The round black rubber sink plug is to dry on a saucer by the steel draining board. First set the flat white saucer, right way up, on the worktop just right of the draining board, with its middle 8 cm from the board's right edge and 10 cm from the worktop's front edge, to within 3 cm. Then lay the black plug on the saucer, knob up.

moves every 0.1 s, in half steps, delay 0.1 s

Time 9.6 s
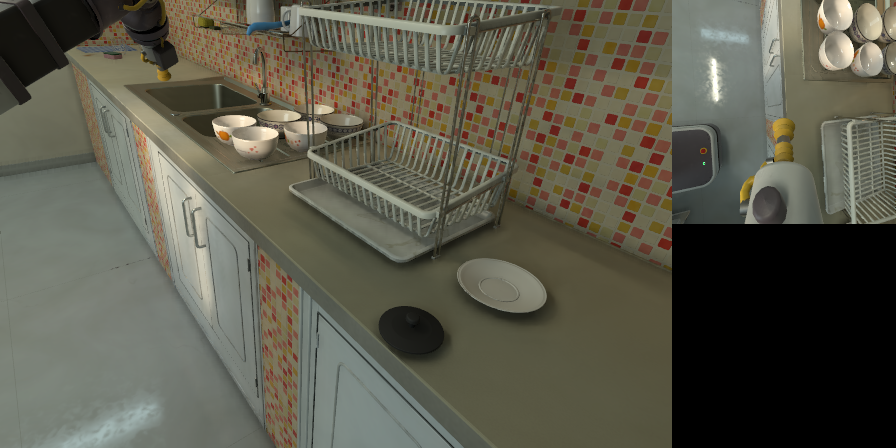C531 R420541455492581558563459566040e413511406

hold
R508502494503500497500
R522506486509502493500
R540512476519502488500
R556518467528504482500
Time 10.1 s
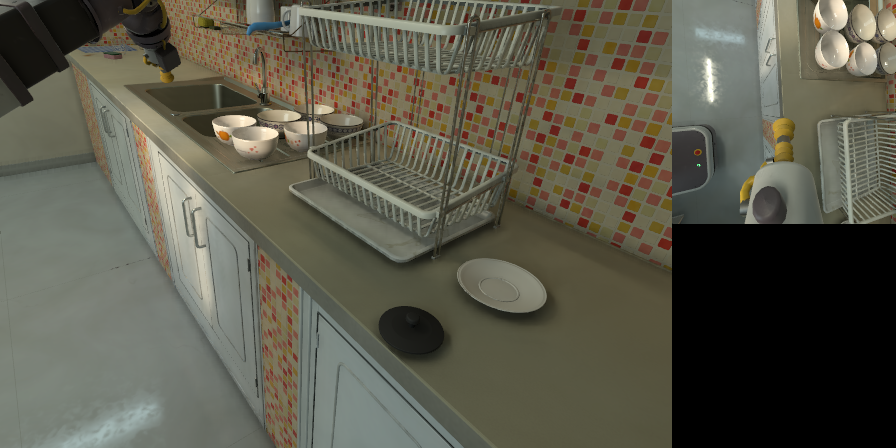C531 R424542452496578563561453563040e414513402

R570522459531506477500
R581524452532508475500
R586528450526508473500
R588528448520508473500
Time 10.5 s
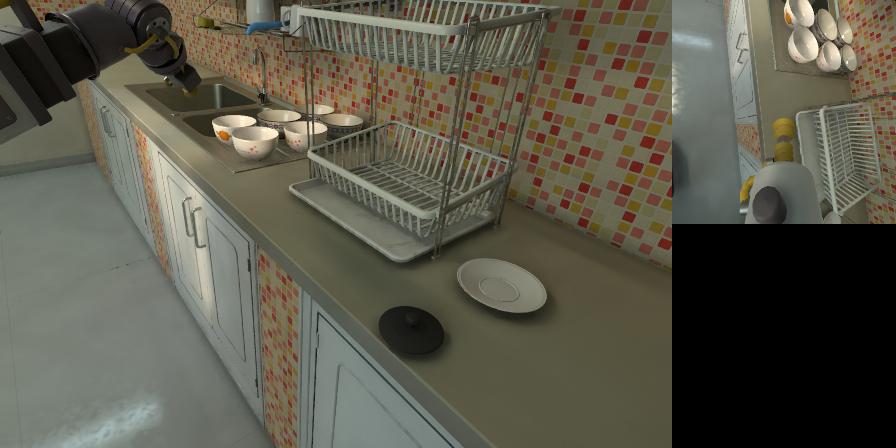C531 R439547444510563577554432549040e420524387

R588528448511508476500
R588526448506508477500
R588526448502508477500
R588528448497508478500
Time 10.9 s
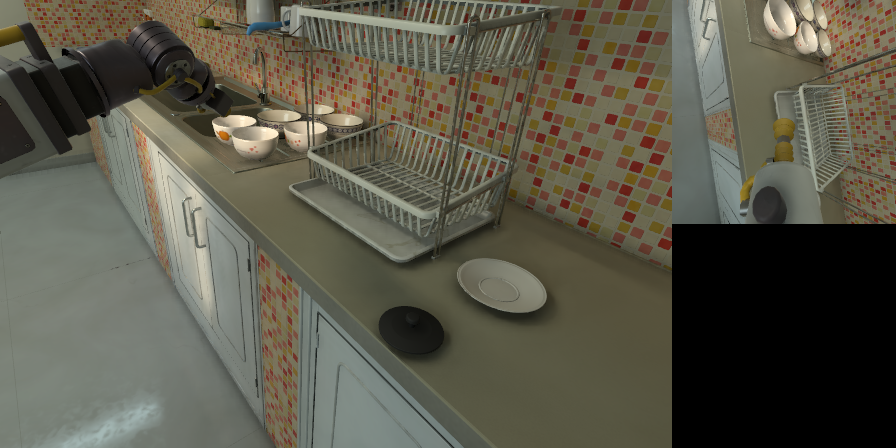C531 R456552434523556580545421542040e428531378

R588528448495508479500
R588528450493508478500
R588526450492508480500
R590528449490508480500
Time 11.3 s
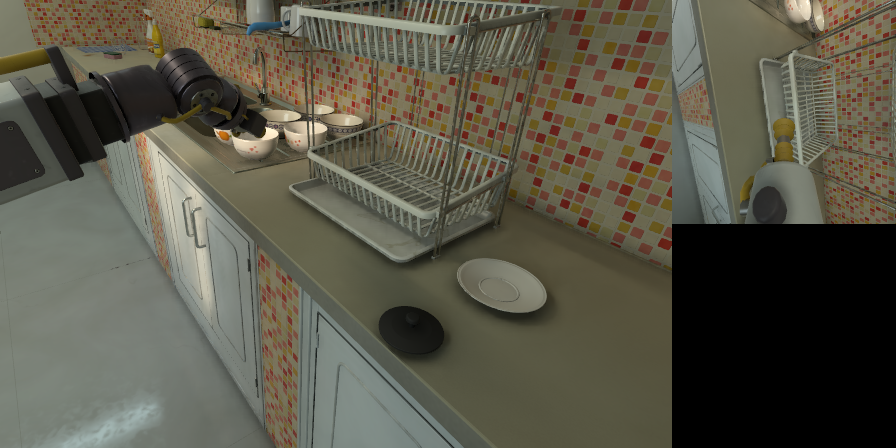C531 R473557424535555576535417543040e438535372

R590528449488508481500
R586528450488508481500
R588526448486508480500
R588528448486508480500
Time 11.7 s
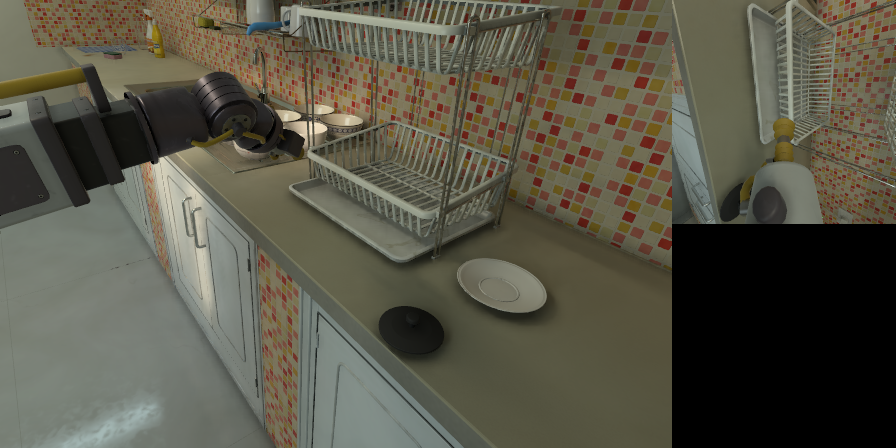C531 R491563414546555570527417549040e448540367

R589526451485508482500
R588528450484508484500
R589528451482508485500
R589528453479508486500
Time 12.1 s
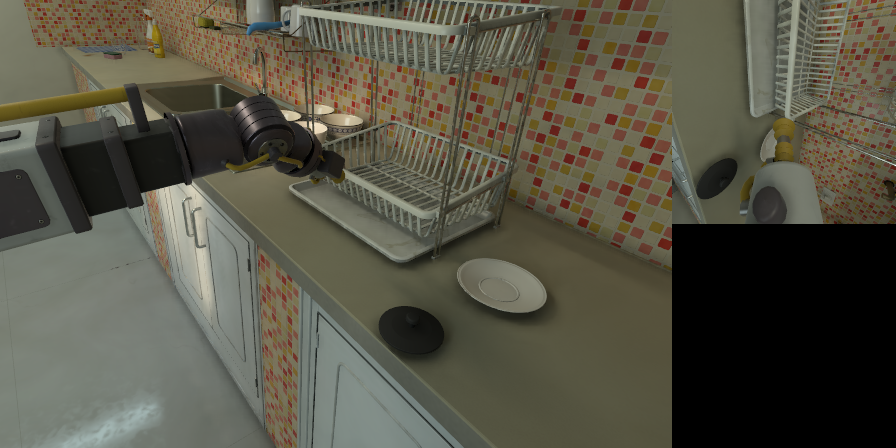C531 R508568404555556561520420556040e460543363

R591528453477506494500
R590528455473504503500
R592530456469504510500
R592530460467502516500
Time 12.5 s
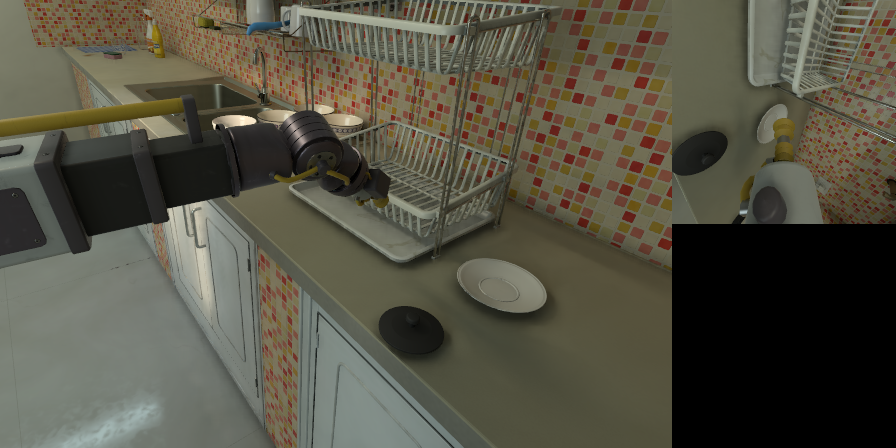C531 R526574395557566549522431569040e476544362

R593532465467502522500
R596532468468500525500
R598534475469500527500
R596536485471498528500
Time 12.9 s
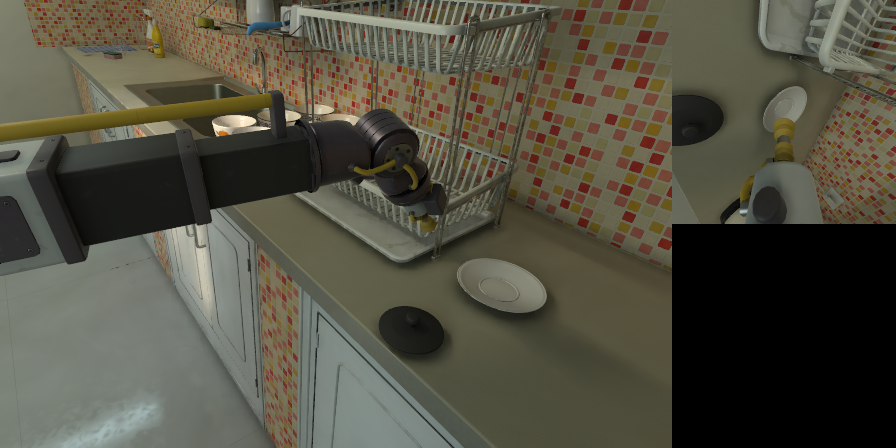C531 R545580389546583533531451582040e500542364

R597538496473498529500
R596542504475498529500
R593546512476498532500
R590550517478496533500
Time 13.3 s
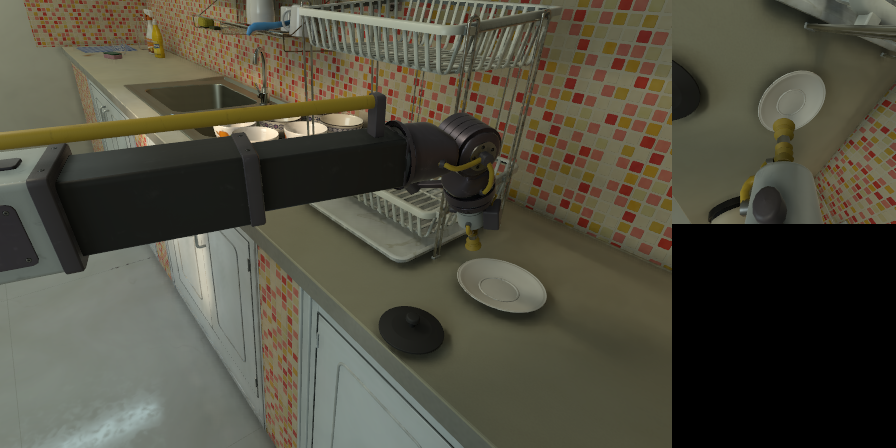C531 R564588390527595518537473589040e527544372

R577554516478496533500
R560556515480496533500
R540552512481498529500
R523544508486498523500
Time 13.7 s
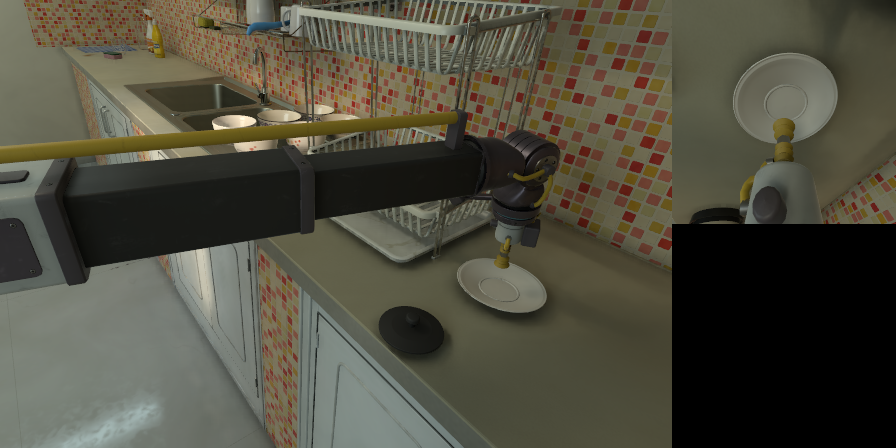C531 R576599393506600504539494592040e550551382

R509532503490498511500
R504522501
R500512500499500502500
hold
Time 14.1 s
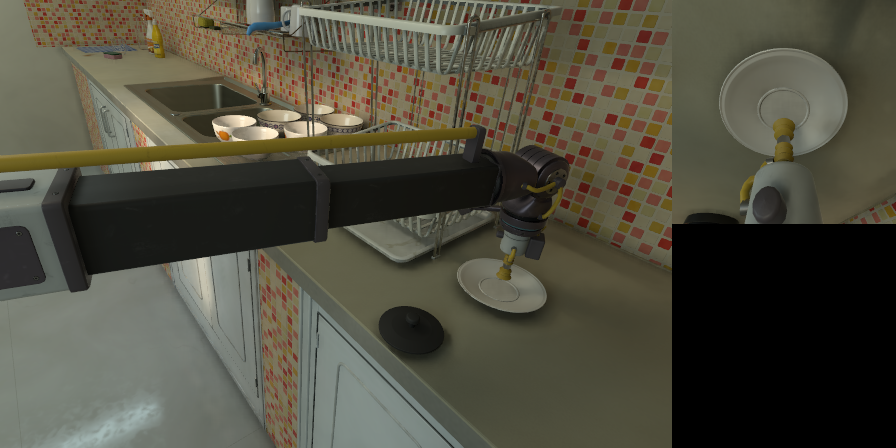C531 R578604393500600500538500593040e554555384

hold
hold
R501512498
R501524498
R501534498
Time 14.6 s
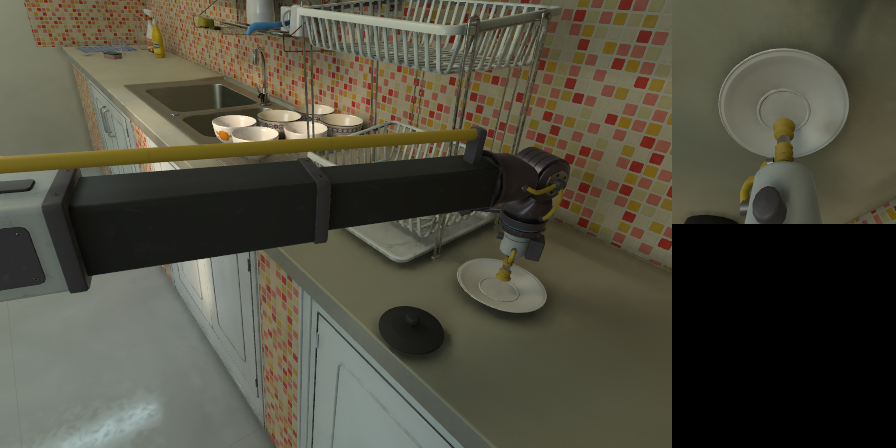C531 R578605393500600500538500592040e554558384

R501534498
R501530498
R500524500
R500516500
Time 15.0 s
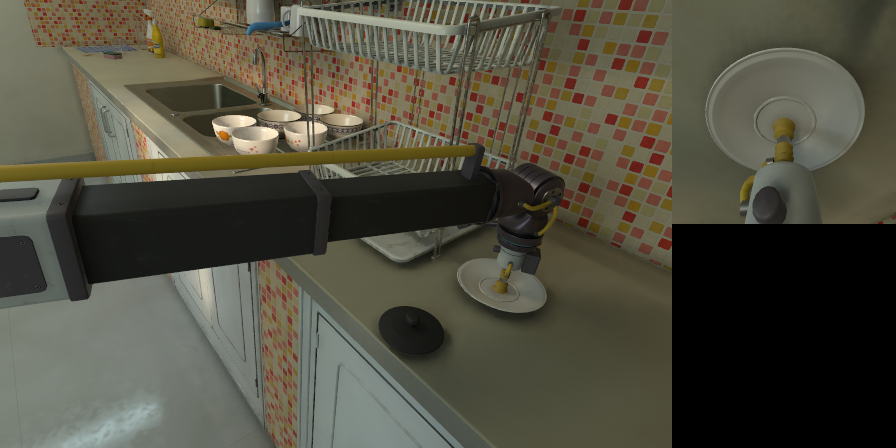C531 R578612393500600500538500592040e554563384

R500512500500500500460
hold
R500508500
hold
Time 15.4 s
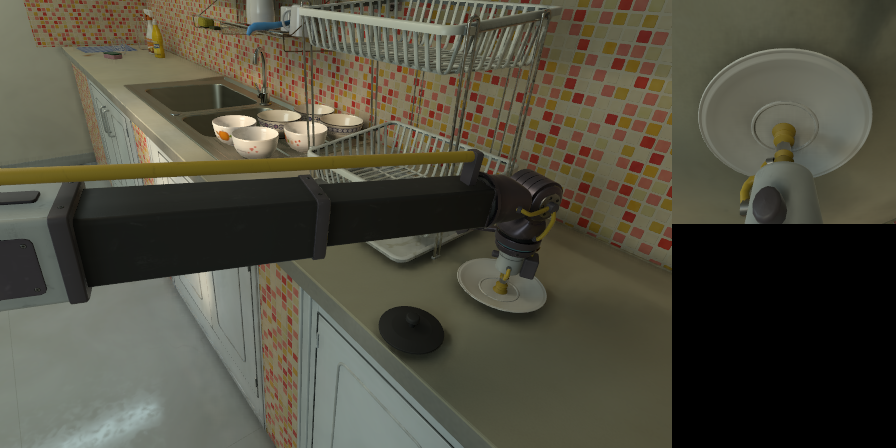C531 R578613393500600500538500592000e555564384

hold
hold
hold
R498494499
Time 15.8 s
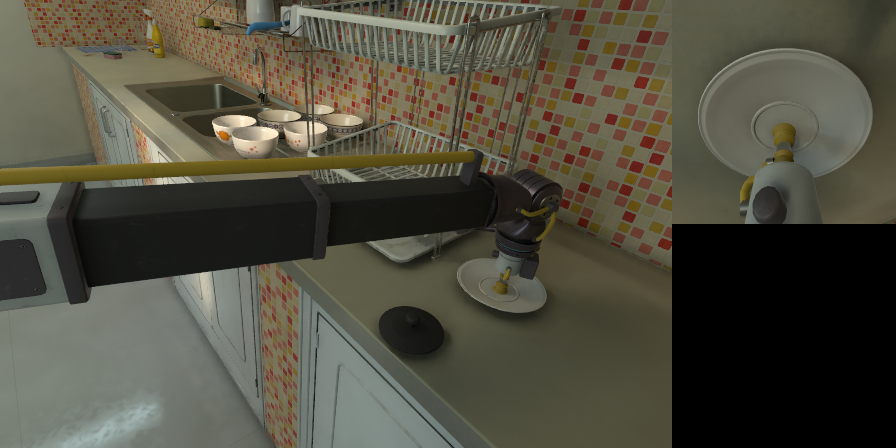C531 R578613393500600500538500592000e555564384

R494478498
R484456492
R469438485
R446432473
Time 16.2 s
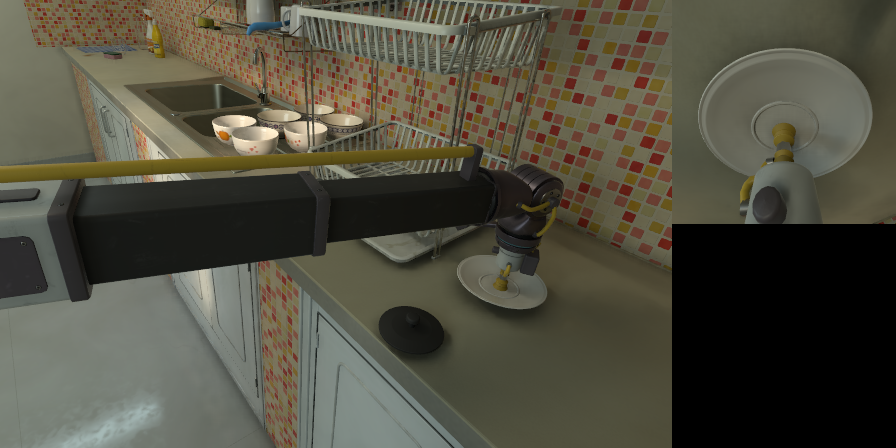C531 R576608392500600500538500592000e552558382

R422434464
R401444461
R394458465
R388468475
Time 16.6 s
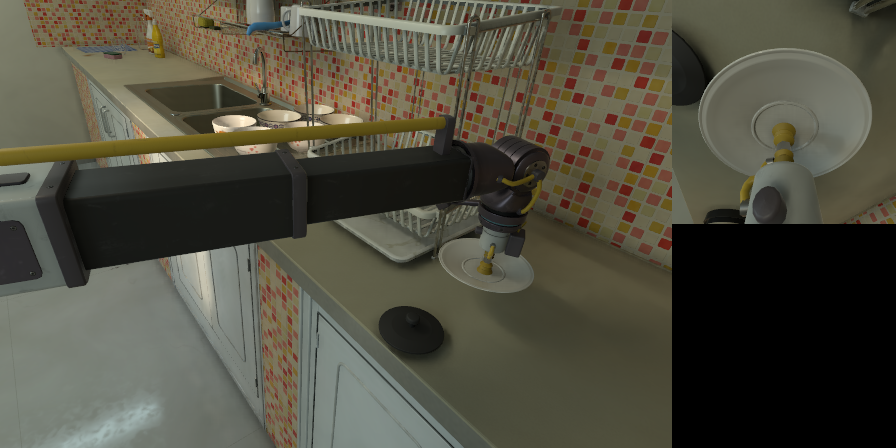C531 R560596385500600500538500592000e534548375

R384476487
R384484504
R386490521
R391496540
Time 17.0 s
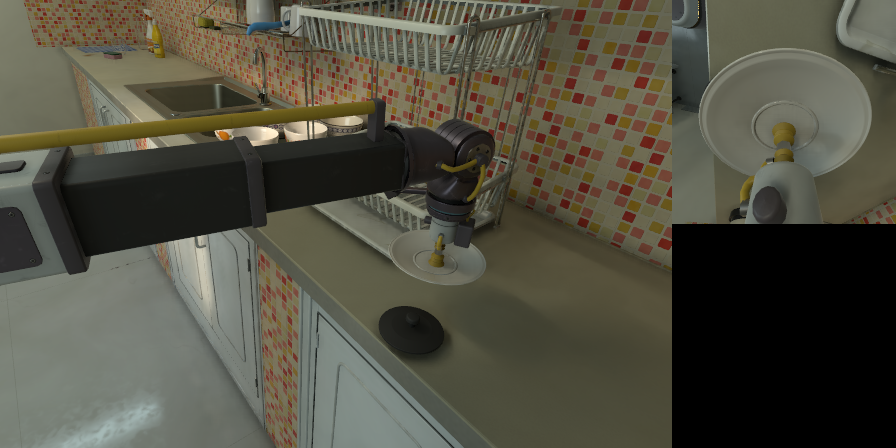C531 R538592383500600500538500592000e512545374

R395500556
R404502568
R410502576
R415502585
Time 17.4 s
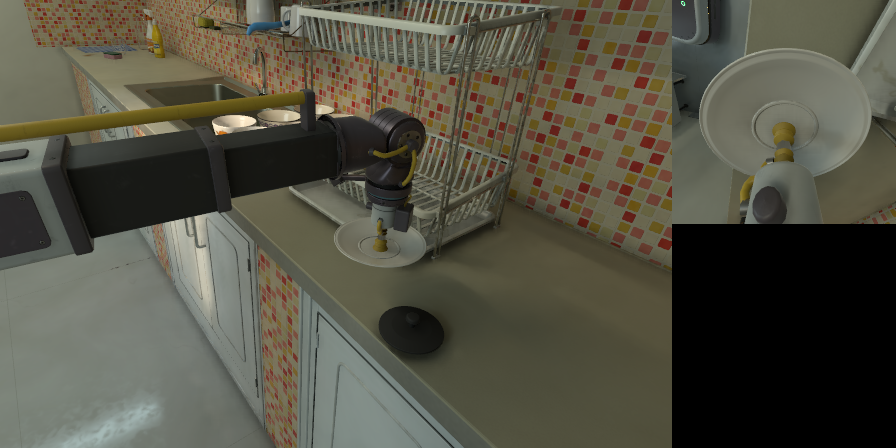C531 R518592394500600500538500592000e494545384

R420502588
R423502592
R427502593
R428502596
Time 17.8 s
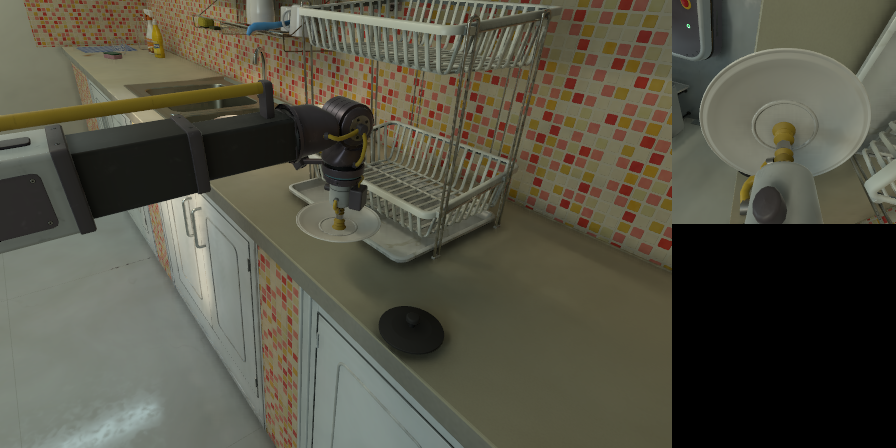C531 R502593412500600500538500592000e480546399

R430500596
R431500599
R431500599
R433502599
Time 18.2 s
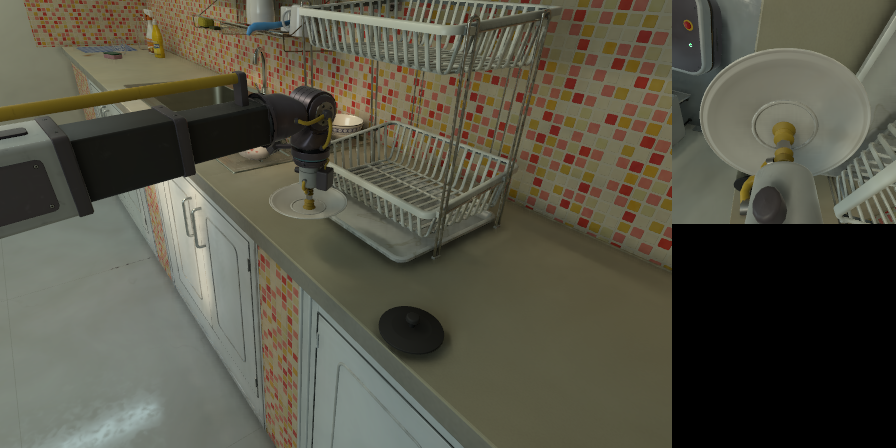C531 R488593431500600500538500592000e469546416

R436502598
R437502601
R439502601
R440504604
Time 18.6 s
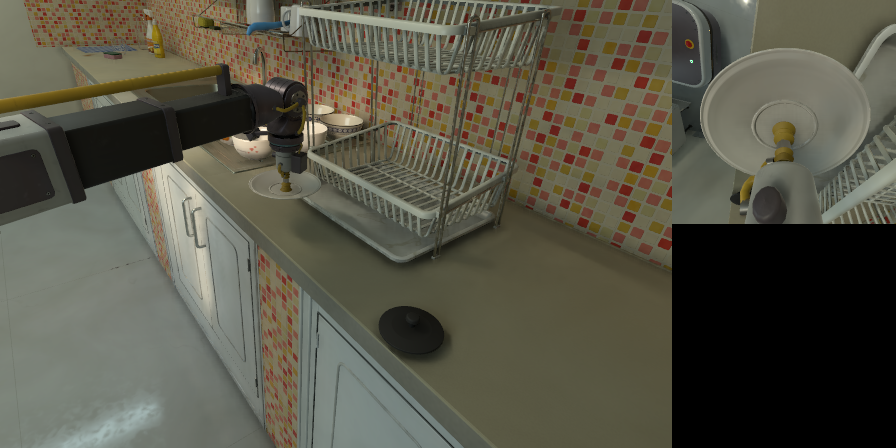C531 R475594450500600500538500592000e458547433

R444508605
R446510606
R446512604
R448520605
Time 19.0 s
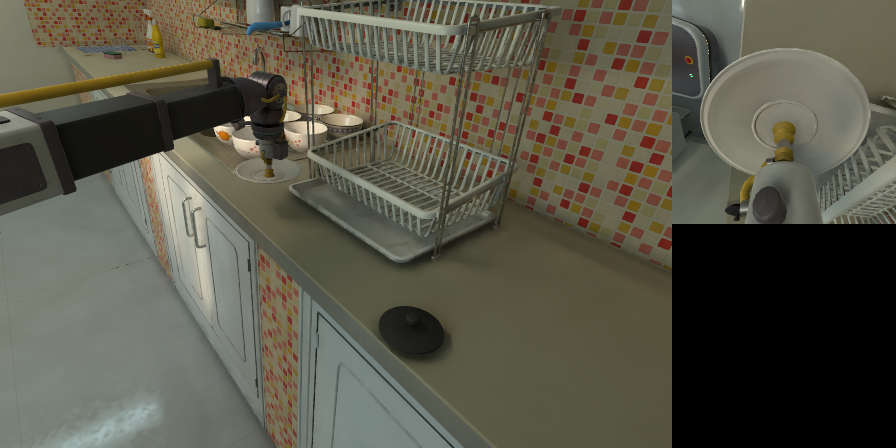C531 R464596471500600500538500592000e450548452

R451528602
R459536587
R467540569
R478540545
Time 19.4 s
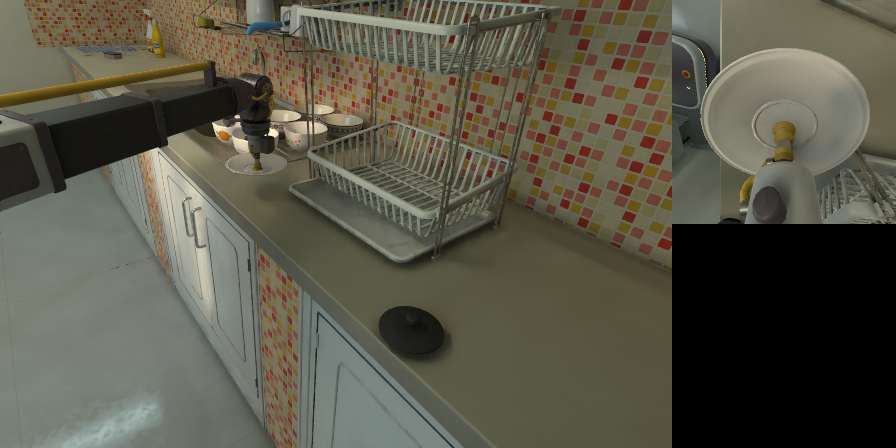C531 R455602489500600500538500592000e443554468

R488538528
R494528511
R498518506
hold
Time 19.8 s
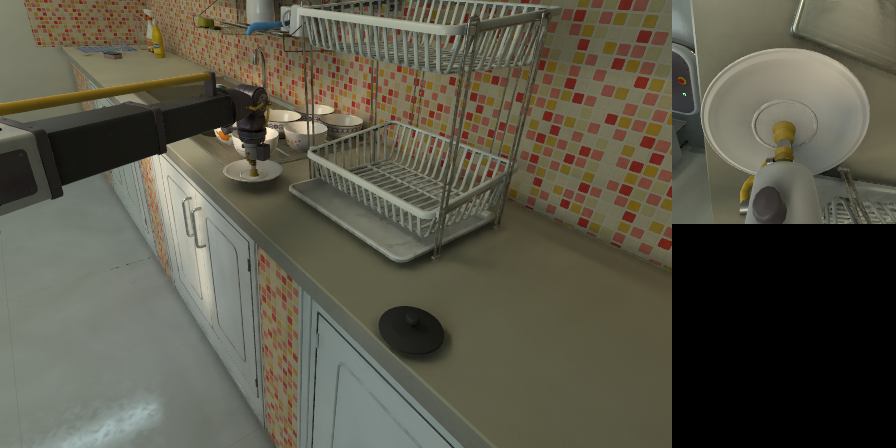C531 R453609494500600500538500592000e442560472

R500502500
hold
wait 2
R500504500
R500510500
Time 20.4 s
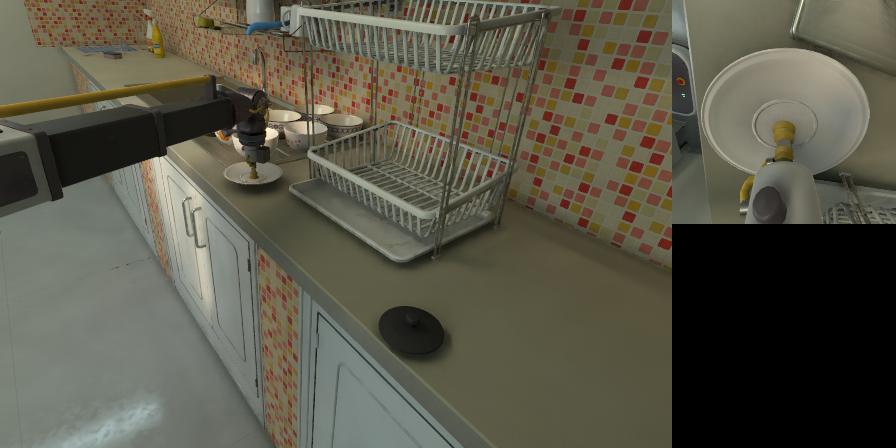C531 R453609494500600500538500592000e442560472

R500514500
R500512500500500500530
R500506500
R500502500
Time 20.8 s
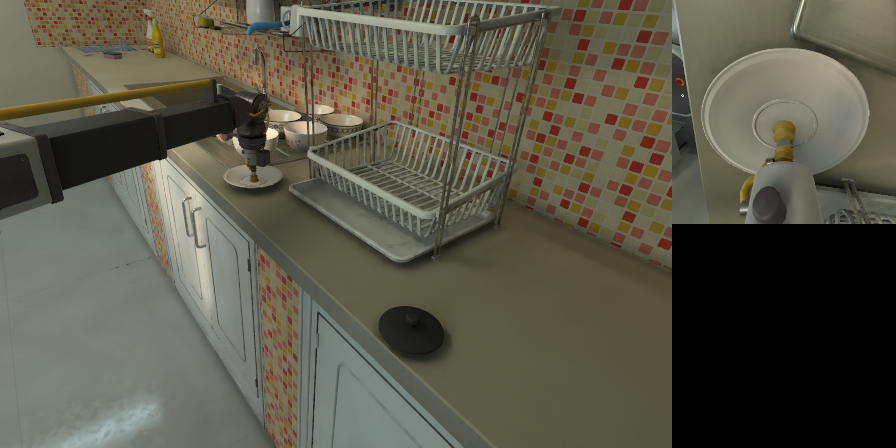C531 R453612494500600500538500592000e442562472

hold
hold
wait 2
R501490498
R501474496
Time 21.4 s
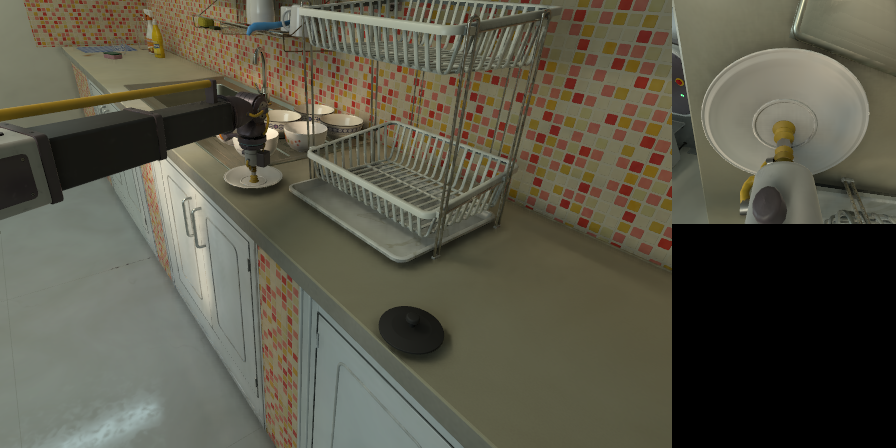C531 R453612494500600500538500592040e442562472

R507452487506500496500
R513436475512500491500
R526426450522500486500
R540424429528500482500
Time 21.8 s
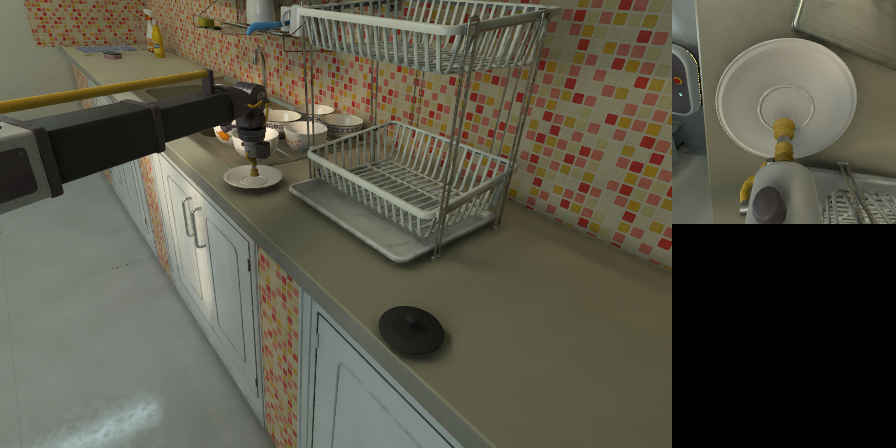C531 R454602491503600505538494592040e441552464

R548436411531500479500
R553448404531500477500
R557460399530500476500
R558466395528502474500
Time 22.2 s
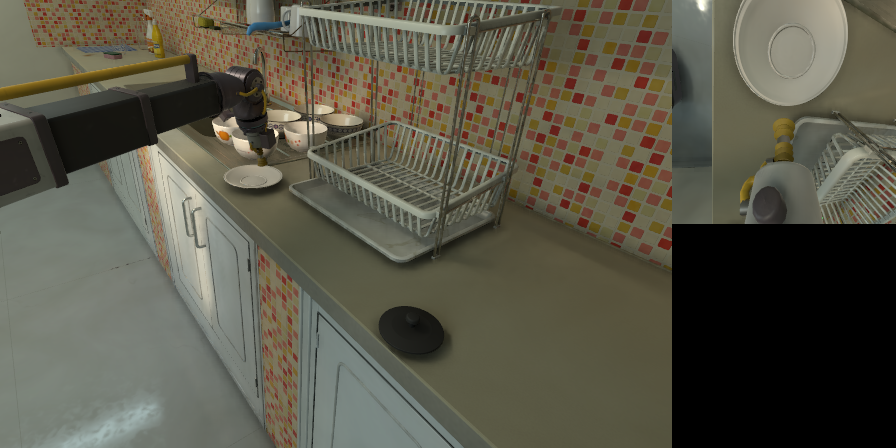C531 R464590474517595525535470589040e443545437

R558476395525502471500
R558484395524502468500
R559488392522502467500
R559492392522504467500
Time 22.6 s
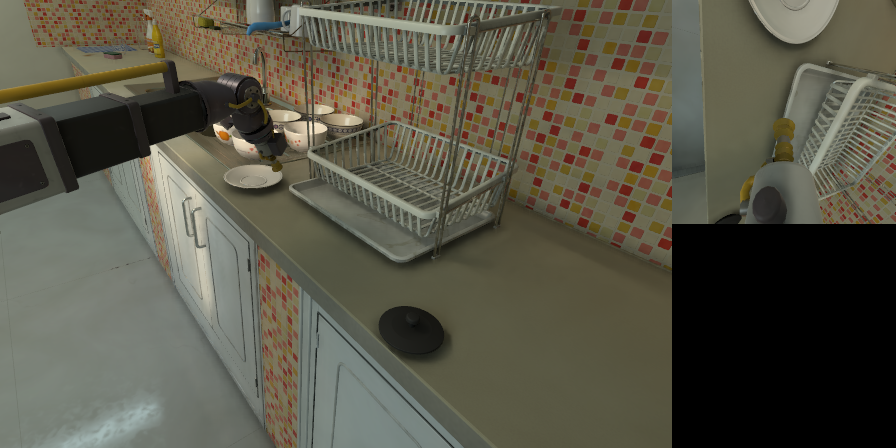C531 R475586454535584541528449581040e443547411

R559496393521504465500
R559498393516504465500
R559500393509506469500
R559502392502508477500
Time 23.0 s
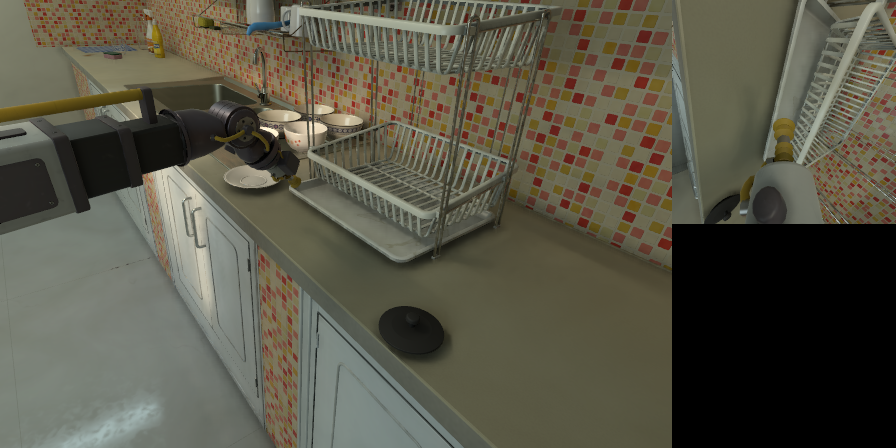C531 R486585435551570549518435574040e443551394

R559502393489508488500
R559504393481506500500
R561504394473506512500
R561504392469506521500
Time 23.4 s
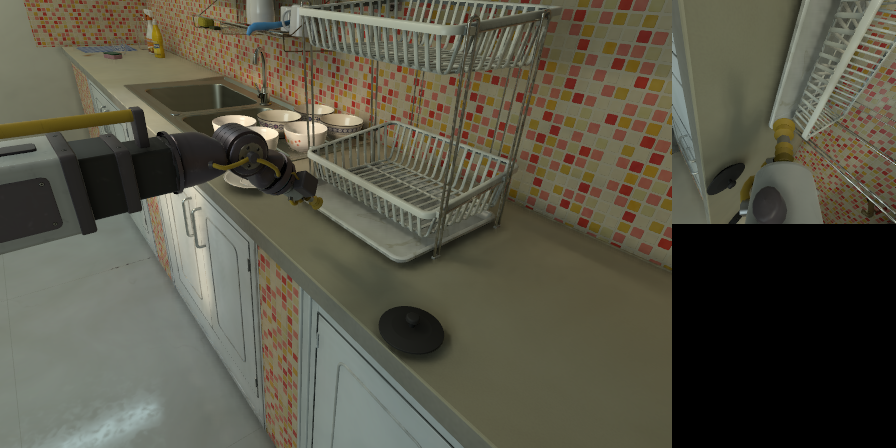C531 R499585412559569542516438577040e452552375

R559506393468506525500
R559510393469504527500
R559512393473504529500
R559512393474504531500
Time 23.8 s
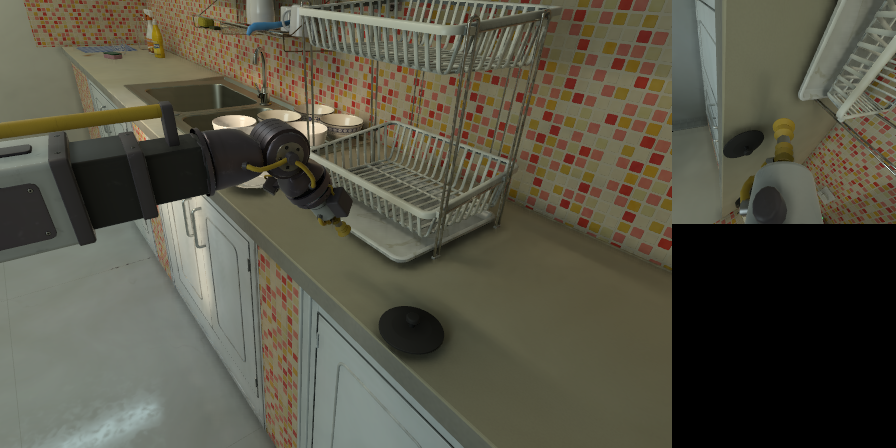C531 R511587391547585525527459587040e468547366

R556520395476502532500
R555528398478502533500
R550536414482502534500
R539542431484500533500
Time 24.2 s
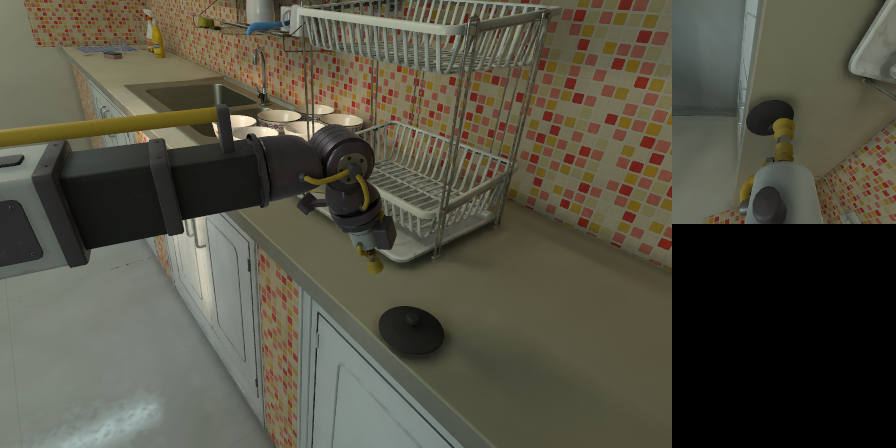C531 R522591371528595511535480591040e487547356

R524542456488500528500
R514540473492500523500
R506532489
R504522495
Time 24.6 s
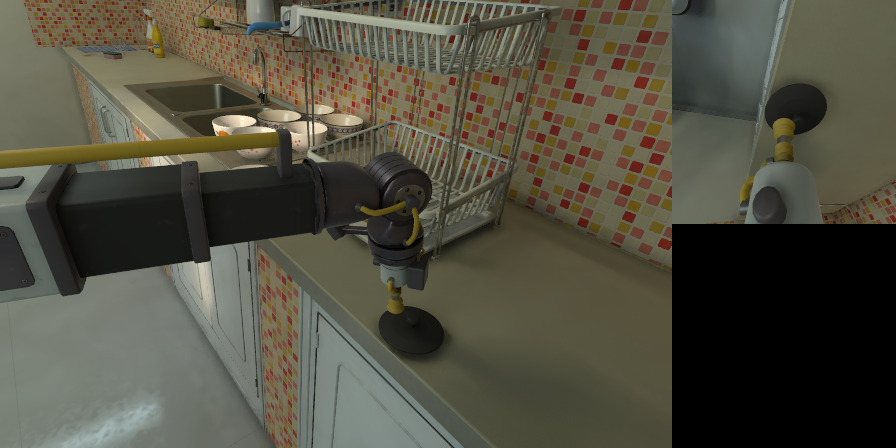C531 R526599362510599504538493592040e498552353

hold
R500502500
hold
hold
R501512503
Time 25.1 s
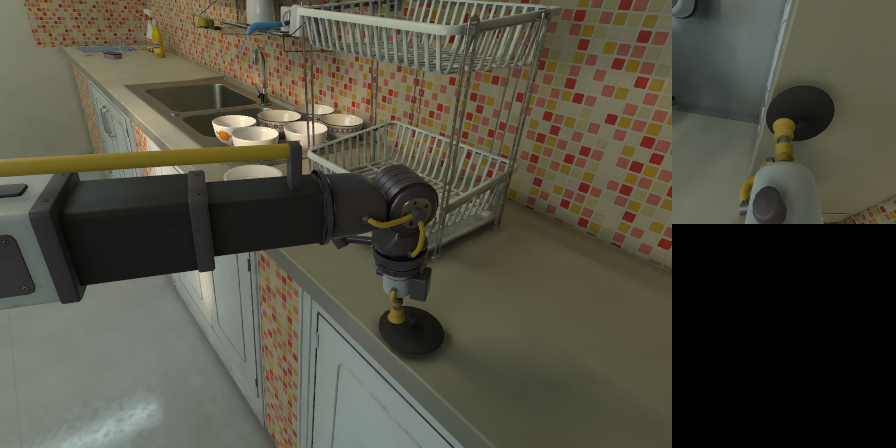C531 R527601362510599503538493592040e498553353

R503524503
R505534504
R506534502
R504530501
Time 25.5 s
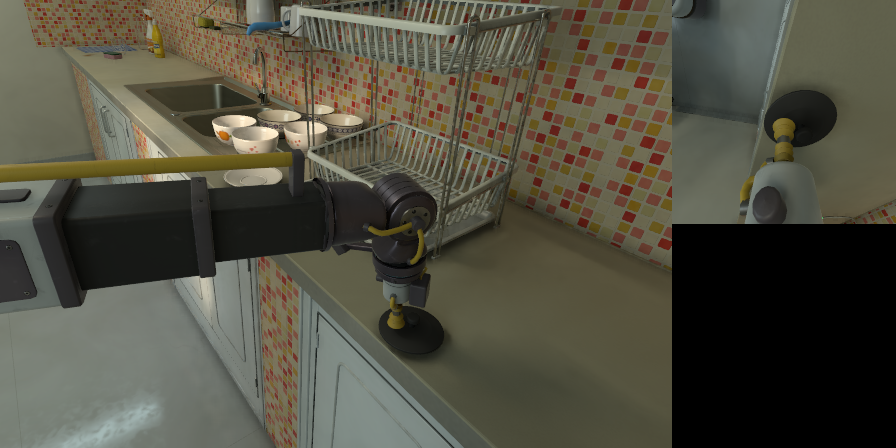C531 R527606363510599503538493592040e499558354

R502524501
R500516500
R500512500500500500460
hold
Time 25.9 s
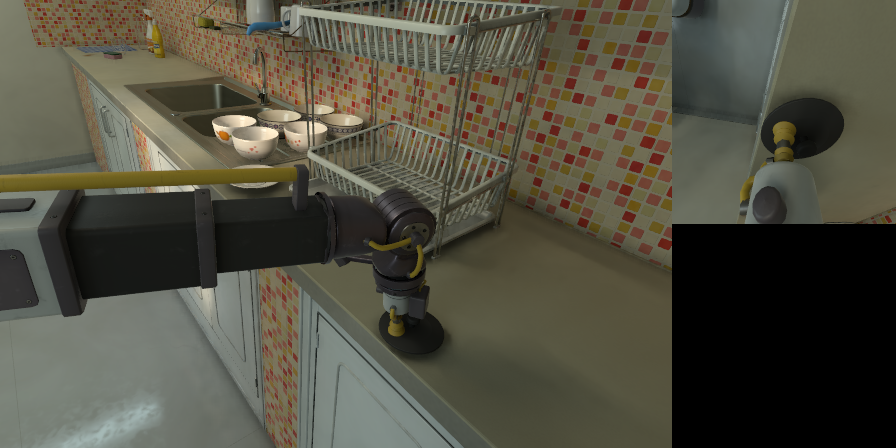C531 R528610363510599503538493592040e499561354

R500506500
hold
hold
hold
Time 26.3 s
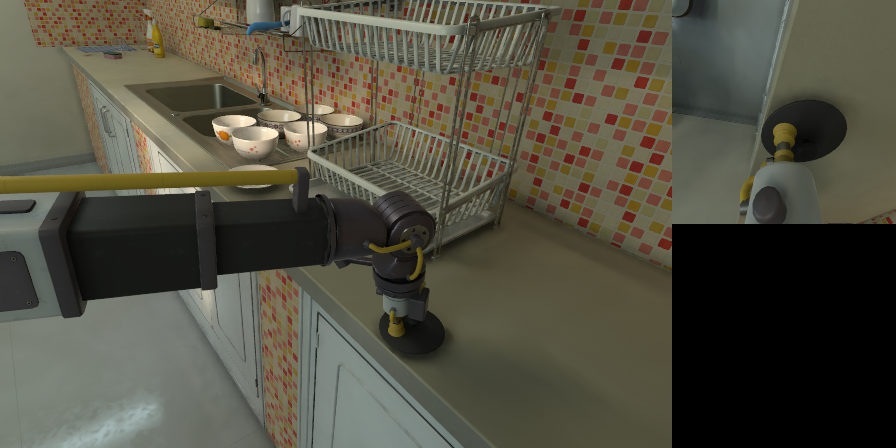C531 R528610363510599503538493592000e499561354

hold
hold
hold
R499490502
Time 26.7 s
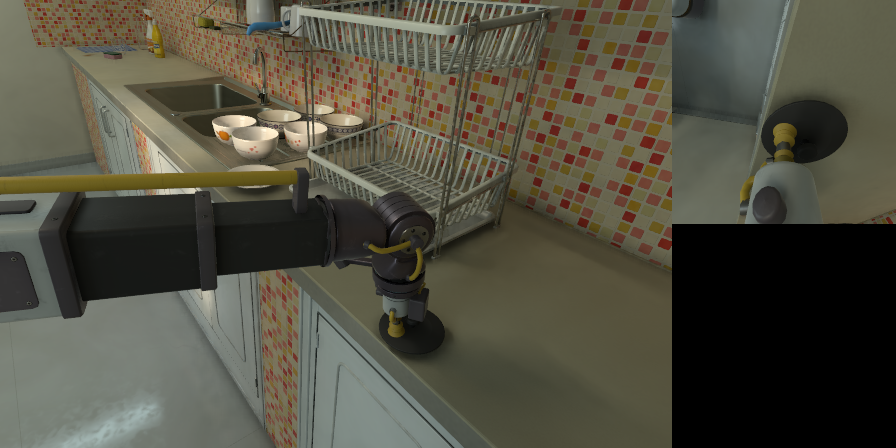C531 R528610363510599503538493592000e499561354

R498476506
R491454518
R482442532
R469440559
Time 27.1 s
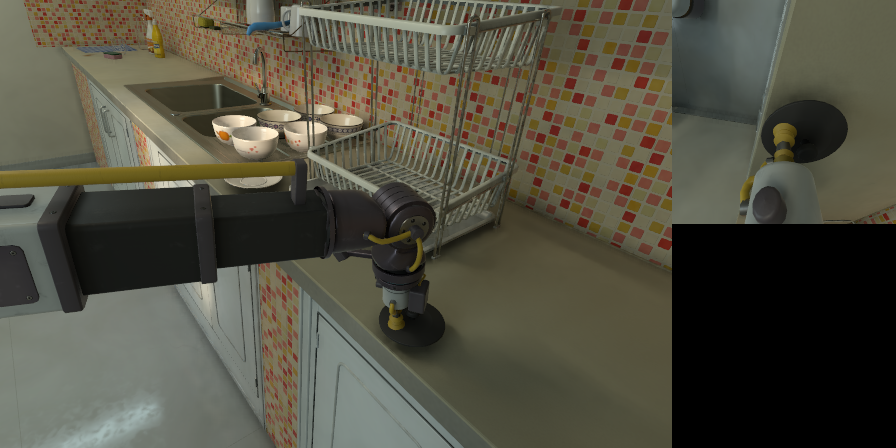C531 R527605365510599503538493592000e497555356

R456446582
R449460597
R445472602
R442482605
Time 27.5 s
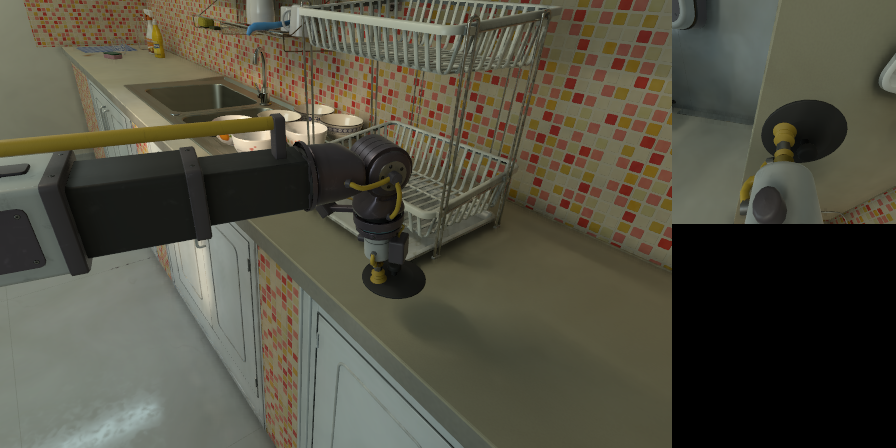C531 R518595381510599503538493592000e489548371

R442488605
R441492602
R439494601
R437496601
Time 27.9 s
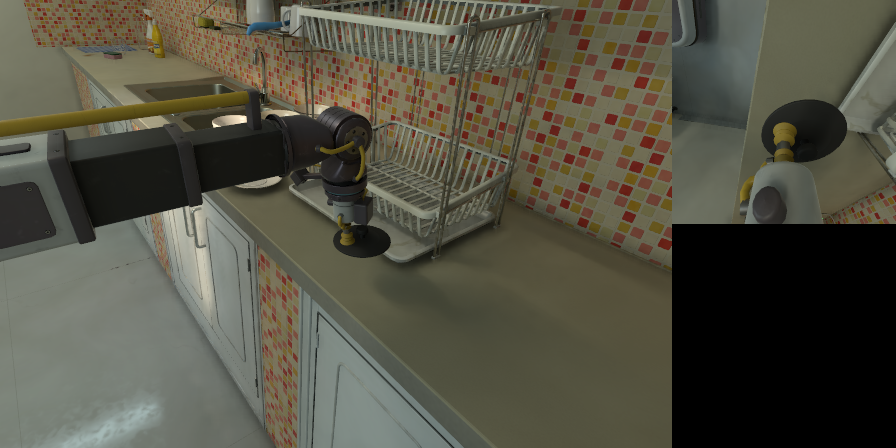C531 R506593401510599503538493592000e479546388

R436498603
R436500603
R435500600
R435502600
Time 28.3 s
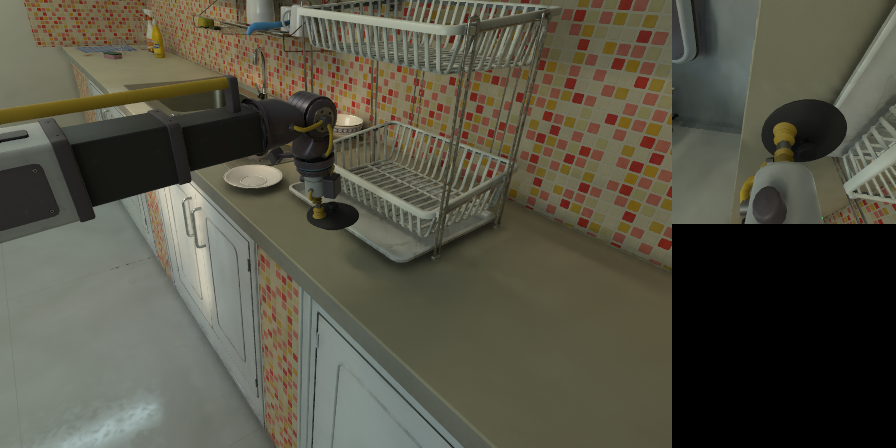C531 R494593421510599503538493592000e468546405

R434502602
R435502600
R432500601
R433500599
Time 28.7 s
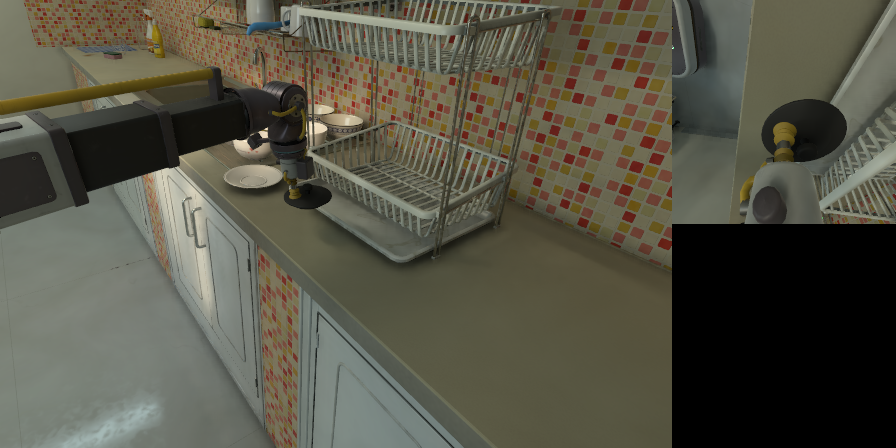C531 R481593441510599503538493592000e458546423

R435500600
R434500602
R434500602
R435500600
